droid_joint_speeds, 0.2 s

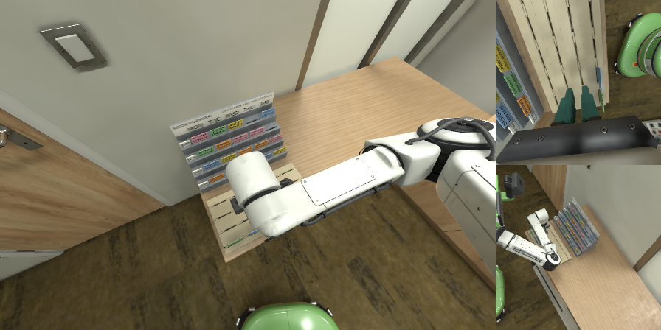R joints 34 71 -115 139 59 -89 -3, 620 176 110, 0 0 -100, -93 -37 -1, 16. Torso joints 520. Base. Head -4 62. Camera 506 190 595, 47 -4 -88, -8 -100 0

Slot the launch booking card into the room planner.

[0.15, -0.19, -0.59, 0.26, -0.57, 0.00, 0.28, 0.83, -0.001, 0.000, 0.000, 0.00, 0.00, 0.00]
